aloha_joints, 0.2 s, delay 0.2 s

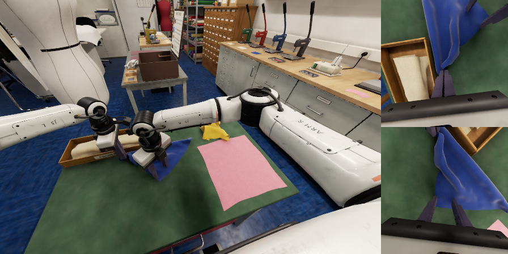R joints 84 8 -99 85 -95 80 41, 441 17 802, 0 0 -100, 60 -80 0, 47. L joints 90 26 -106 72 -85 75 135, 555 169 811, 0 0 -100, -100 1 0, 2. Torso joints 324. Base. Head -17 43. Camera 149 -25 1298, 70 -22 -68, -30 -95 0
[1.576, 0.462, -1.845, 1.262, -1.480, 1.310, 2.350, 0.02, 1.473, 0.143, -1.725, 1.482, -1.657, 1.399, 0.716, 0.37, 0.324, 0.000, 0.000, 0.000, -0.301, 0.752]

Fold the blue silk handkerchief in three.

[1.576, 0.461, -1.845, 1.261, -1.479, 1.310, 2.350, 0.00, 1.454, 0.137, -1.737, 1.471, -1.673, 1.379, 0.700, 0.29, 0.324, 0.000, 0.000, 0.000, -0.302, 0.752]
